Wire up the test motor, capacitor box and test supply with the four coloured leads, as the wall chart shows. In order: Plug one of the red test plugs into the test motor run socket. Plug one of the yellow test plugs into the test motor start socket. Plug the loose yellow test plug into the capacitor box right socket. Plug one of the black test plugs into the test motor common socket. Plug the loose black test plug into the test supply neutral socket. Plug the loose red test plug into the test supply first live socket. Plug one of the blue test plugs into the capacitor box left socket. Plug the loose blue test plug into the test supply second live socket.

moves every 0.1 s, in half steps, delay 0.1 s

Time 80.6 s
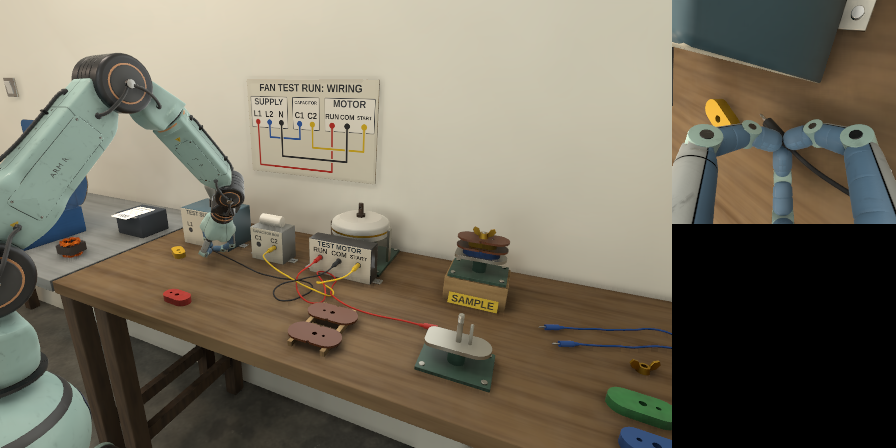C520 R410623509461584538558555440005t500489630i509504632m490504632e401508435

R487454487495548516500t500504498i489495491m511495492
R489474495495558518500t500504499i488495491m512495492
R488490500497560519500t500504498i487495490m513495491
R488496500499560521500
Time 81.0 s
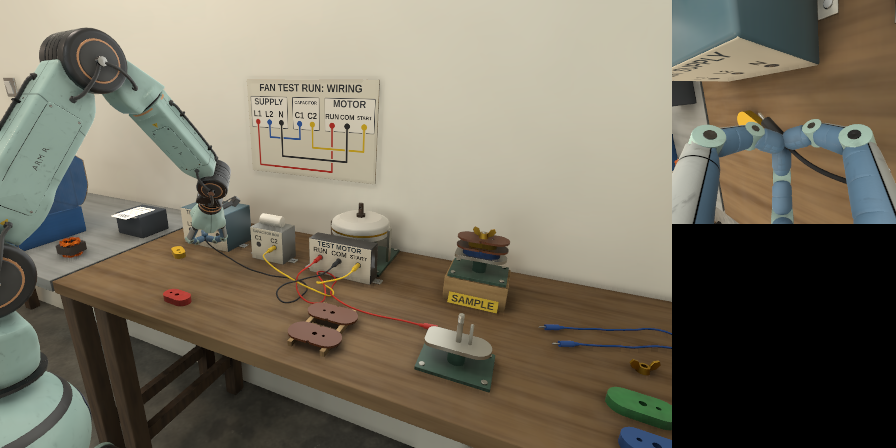C520 R407614507468581549526557422002t500492629i508503632m490503632e395500426

R491498499501560520500t500504498i486494490
R491500499504560519500
R488502500508560517500
R488502500511560517500
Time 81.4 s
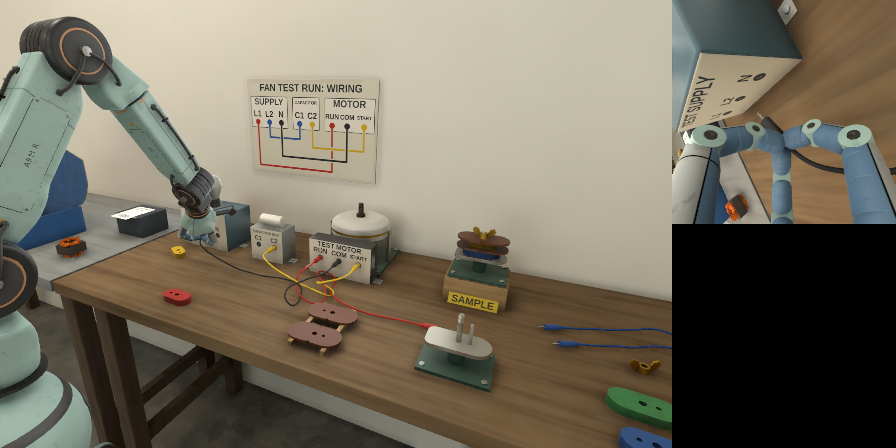C520 R406614507481576562480559422002t500492629i508503633m490503632e391496423

R492504502510556514500
R497508505508548513500
R504516517507530507500
R509524523503516502500
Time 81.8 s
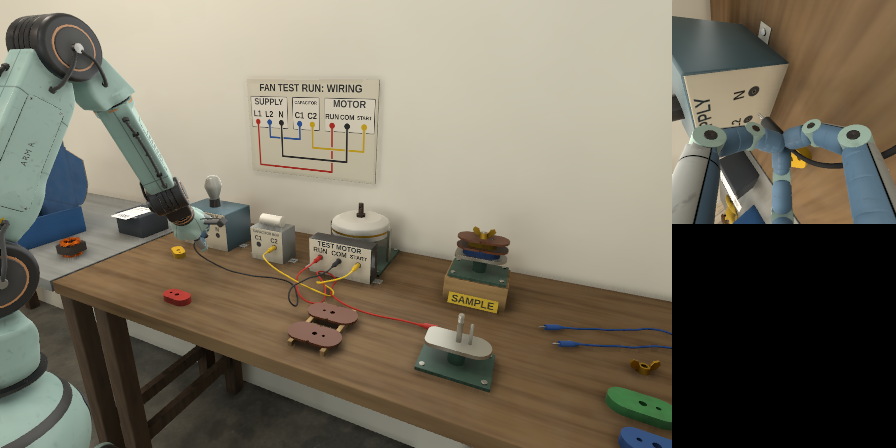C520 R404615508499571571448560439002t500492629i508503633m490503632e387495422

R508518517
R503504507
hold
hold
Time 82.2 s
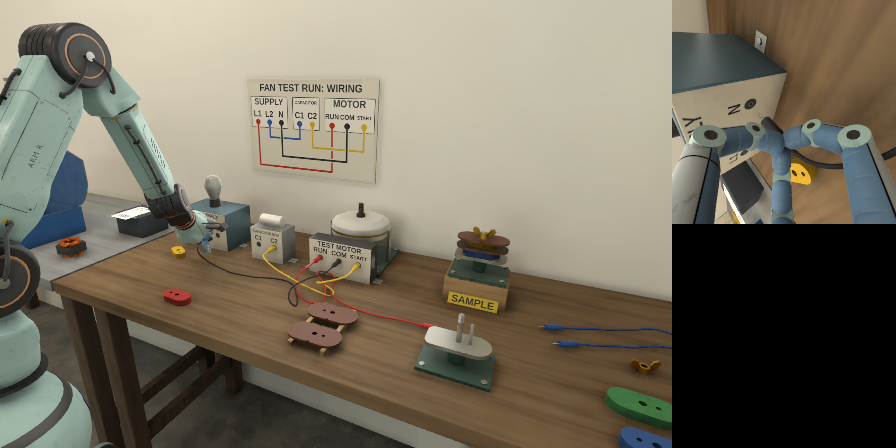C520 R406618511502570571445560442002t500492629i508503633m490503632e388497426

R502500501
R502500504503502499500
R503500507503506499500
R505500508503506499500
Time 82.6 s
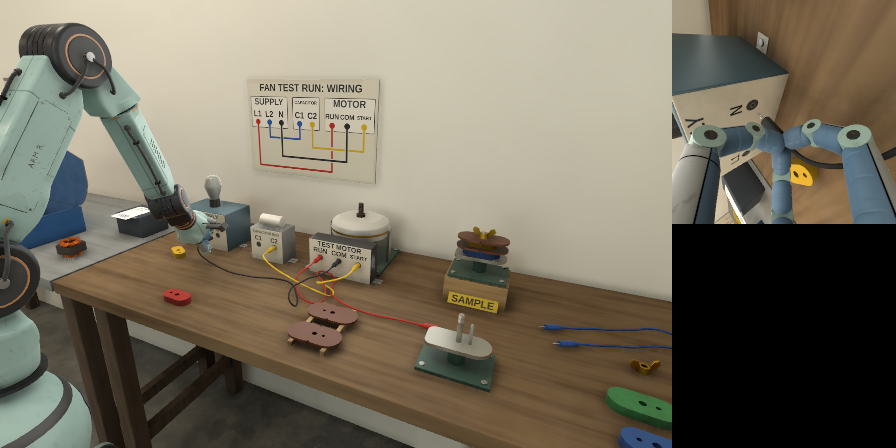C520 R406618511503569572445561443002t500492629i508503633m490503632e388498426

R505500508503504499500
R503500509503504499500
R503502509
R502502508
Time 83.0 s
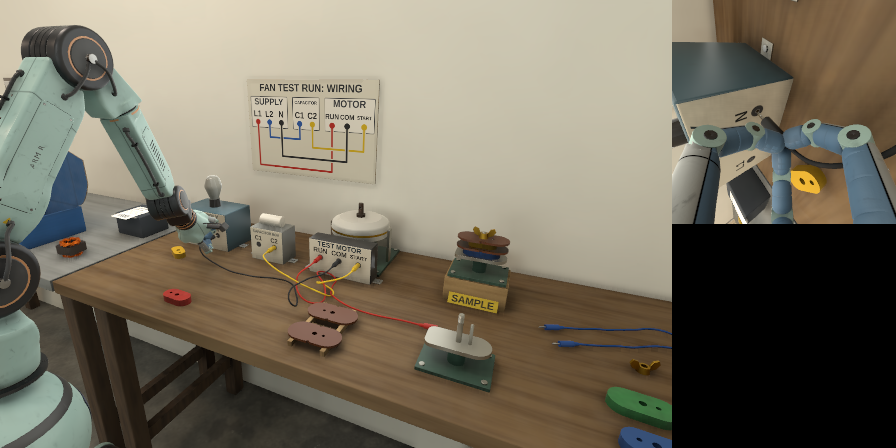C520 R407618513506568573443562446002t500492629i508503633m490503632e388498427

R498502506
R497504505
R497504505
R498502506
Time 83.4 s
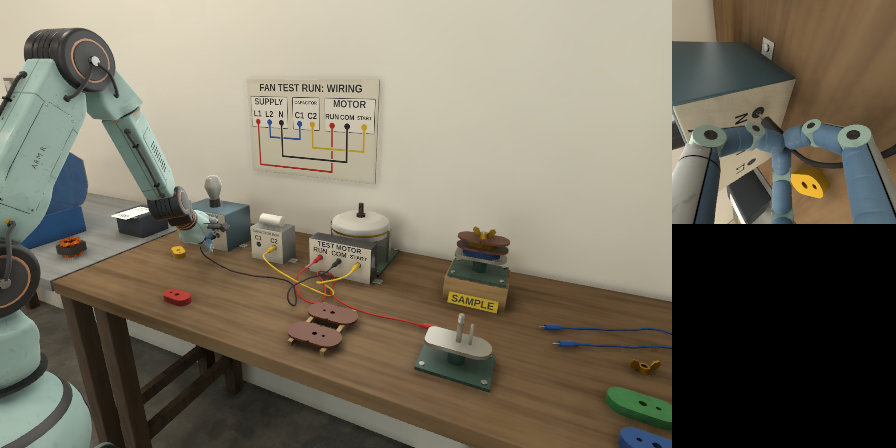C520 R407619515506568573443562446002t500492629i508503633m490503632e388499429

R498502506
R501500506
R504498505
R506498506
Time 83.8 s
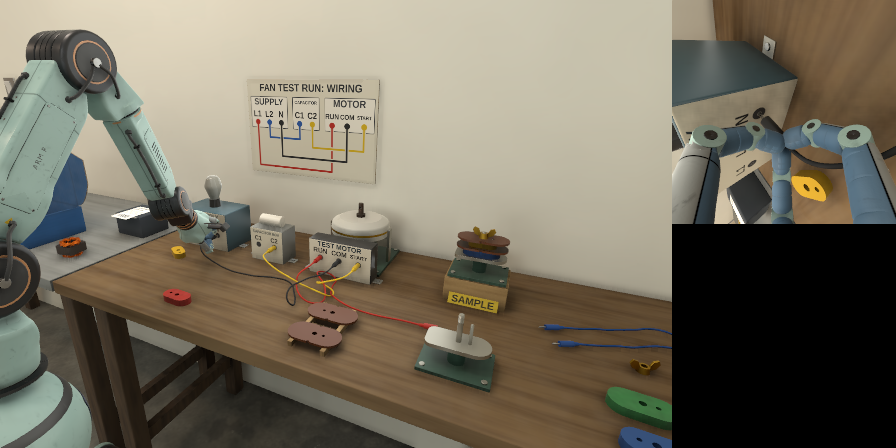C520 R407619516506568573443562446002t500492629i508503633m490503632e388500429

R505500508
R503500507
hold
hold
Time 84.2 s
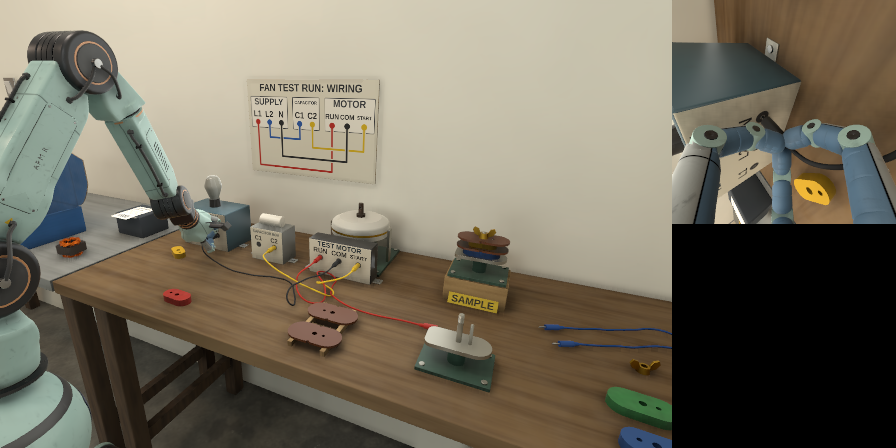C520 R408619517506568573443562446002t500492629i508503633m490503632e389500430

R502500501
hold
R501500503t500506497i485493488m515494489
R503500507
R505500510
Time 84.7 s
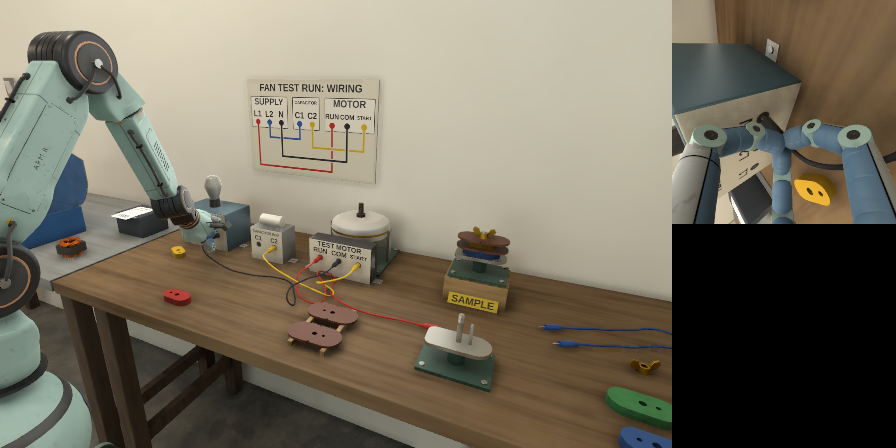C520 R408619517506568573443562446002t500492629i508503633m490503632e389500430

R506500513
R507500514
R507500514
R506500513i484492487
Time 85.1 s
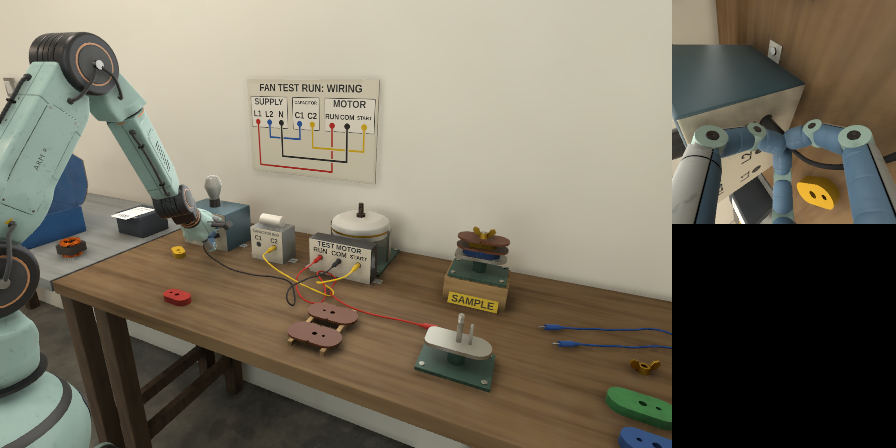C520 R408619518506568573443562446001t500493629i508504633m490504633e389500431

R506500513t500505497m516492488
hold
hold
R502500504t500503497i485492488m514493489
R498500496t500497501i494497494m506497495
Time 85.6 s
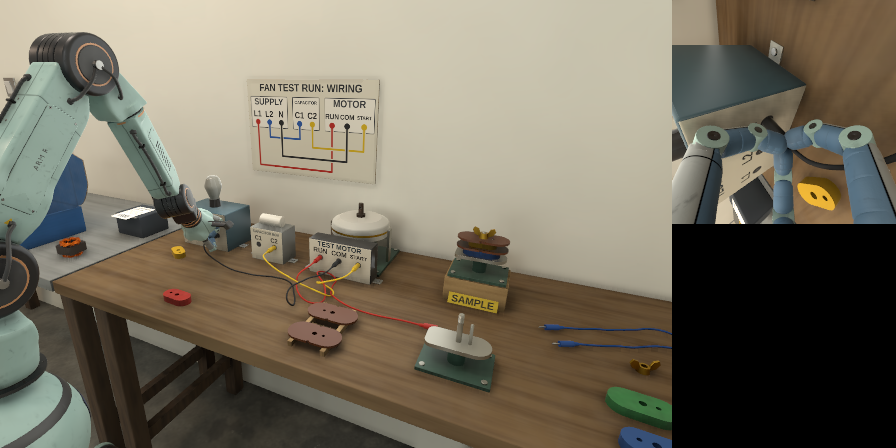C520 R408618518506568573443562446001t500494629i508504633m490505633e389501431

R495500492t500489503i505503498m496503498
R493498486t500486504i510507500m492507500
R488482471i511508501m491508501
R486462460i507505501m494504501
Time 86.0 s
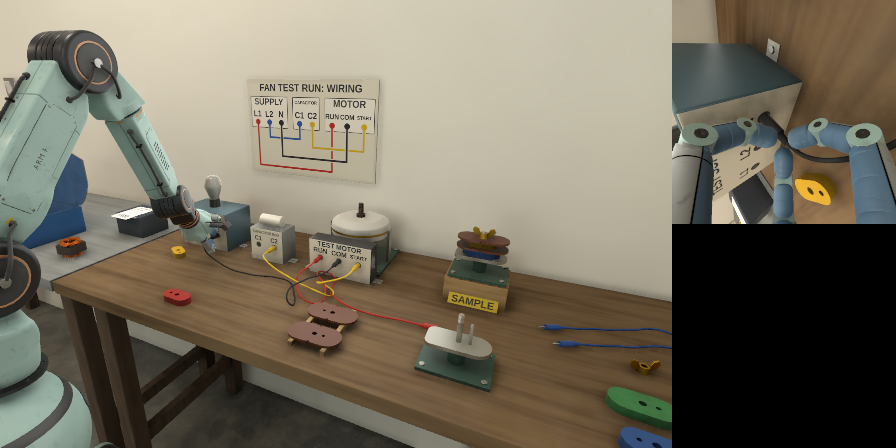C520 R407618516506568573443562447017t500482632i514508632m486508632e389500430

R492438442t500498500
R506428425498498499500m499500500
R532442411498490499500
R556466407498480499500
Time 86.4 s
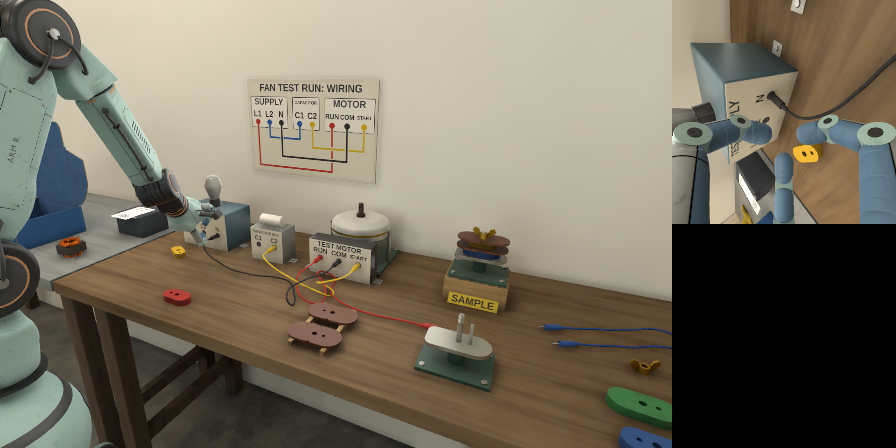C520 R407605503506568573444563446026t500479633i519511632m482511632e383490415

R562488423497462498500i500499500
R557498442495446497500
R556504451493438496500
R562504452494430494500
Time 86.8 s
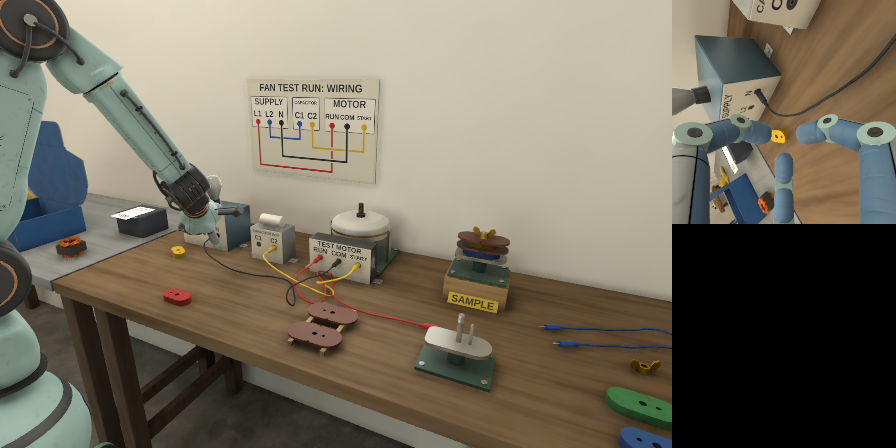C520 R419601487484569570465563431026t500479633i519510632m482511632e386488407

R569504452494424494500
R573504454495422492500
R572502456495422492500
R569502459497424493500
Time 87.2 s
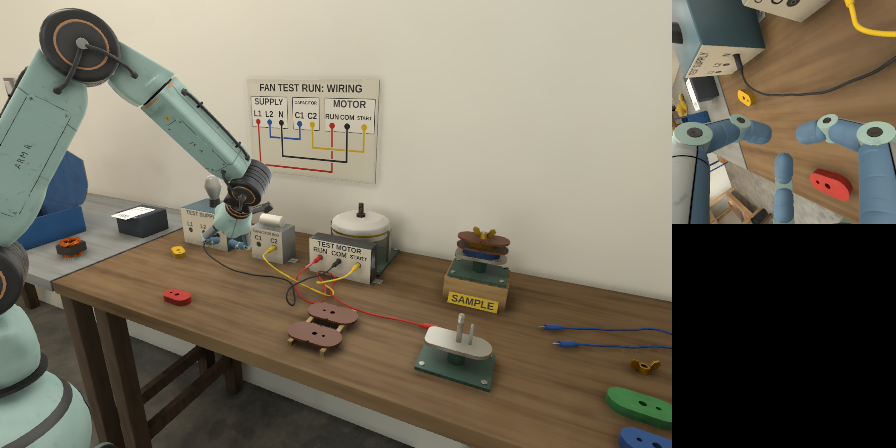C520 R433602476453573550511561422026t500479633i519510632m482511632e403496413

R572502463500424493500
R573502464502422494500
R571500465502422494500
R571500465502422494500
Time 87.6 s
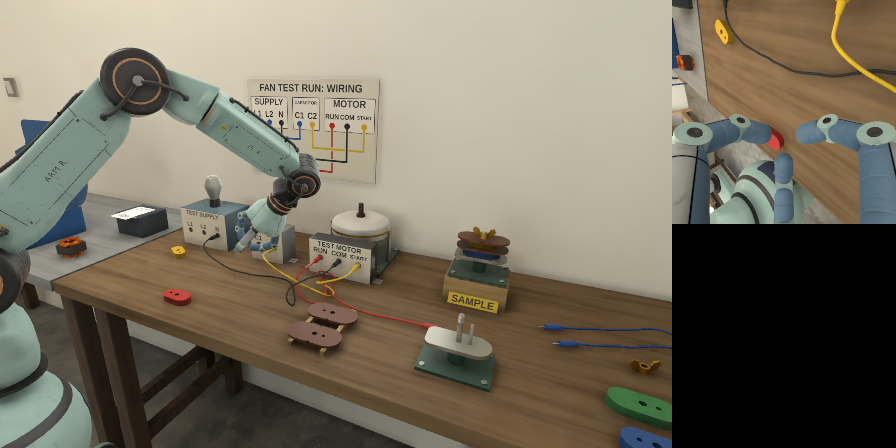C520 R447602467437575518555560442026t500479633i519510632m482511632e419508419

R570500466503422495500
R568500468505422496500
R566500469505422496500
R564500468505424496500
